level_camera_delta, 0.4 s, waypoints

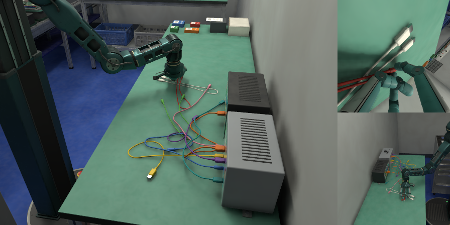R 27 625 1250, 8 69 72, 7 -72 69, 24, tips 0 30 107, 9 5 151, -18 10 152. Base. Camera 1488, -1 56 83, 100 1 0

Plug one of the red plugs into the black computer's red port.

R510504498500501501503t500500500i500500500m496503503 B500500500
